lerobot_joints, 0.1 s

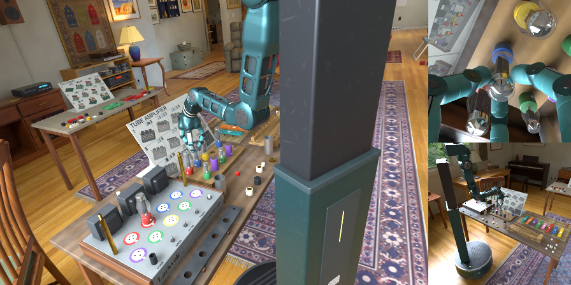R joints -11 6 94 13 -62 160, 473 96 120, 1 0 -100, -88 -48 -1, 25, tips 0 -19 153, 19 11 153, -19 11 153. Torso joints 798. Base. Camera -458 447 627, 80 -39 -45, -49 -86 -12
{"j1.pos": -10.8, "j2.pos": 6.1, "j3.pos": 94.4, "j4.pos": 12.8, "j5.pos": -62.2, "j6.pos": 159.8, "grip.pos": 17, "thumb_x.pos": 0.0, "thumb_y.pos": -18.8, "thumb_z.pos": 152.9, "index_x.pos": 18.8, "index_y.pos": 10.9, "index_z.pos": 153.0, "middle_x.pos": -18.7, "middle_y.pos": 10.8, "middle_z.pos": 152.9, "t1.pos": 798.2, "forward.pos": 0.0, "left.pos": 0.0, "turn_left.pos": 0.0}

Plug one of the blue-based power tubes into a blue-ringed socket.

{"j1.pos": -10.8, "j2.pos": 6.1, "j3.pos": 94.6, "j4.pos": 12.8, "j5.pos": -62.3, "j6.pos": 159.8, "grip.pos": 5, "thumb_x.pos": 0.0, "thumb_y.pos": -3.4, "thumb_z.pos": 144.4, "index_x.pos": -5.4, "index_y.pos": -2.7, "index_z.pos": 139.0, "middle_x.pos": 4.5, "middle_y.pos": -2.3, "middle_z.pos": 139.0, "t1.pos": 798.2, "forward.pos": 0.0, "left.pos": 0.0, "turn_left.pos": 0.0}
